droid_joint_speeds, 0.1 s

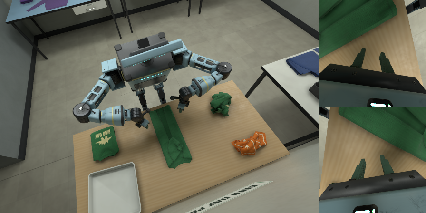R joints 129 44 -109 125 -89 71 -50, 404 -154 103, 0 9 -100, 77 64 6, 42. L joints 117 48 -97 133 -95 80 -46, 368 162 101, 0 -8 -100, -76 65 -5, 42. Torso joints 393. Base. Camera 857 -106 1131, -48 10 -87, 32 94 -7

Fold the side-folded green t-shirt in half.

[-0.01, 0.03, -0.01, -0.03, 0.01, -0.01, -0.06, 0.62, 0.00, -0.05, 0.00, -0.05, 0.01, 0.01, 0.00, 0.62, 0.000, -0.067, 0.040, -0.01]
